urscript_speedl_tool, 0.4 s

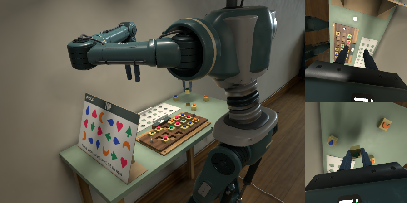R 173 534 1379, 0 100 1, 95 0 -31, 28. L -115 307 991, 0 100 0, -69 0 73, 46. Base. Camera 628, -4 40 92, 100 9 0

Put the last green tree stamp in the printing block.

speedl(in_tool([-0.238, -0.003, 0.000, -0.01, -0.02, -0.52]), a=5) # right
rq_move(194) # right
speedl(in_tool([0.000, 0.000, 0.000, 0.00, 0.00, 0.00]), a=5) # left
rq_move(148) # left
set_base([0.000, 0.000, 0.000])
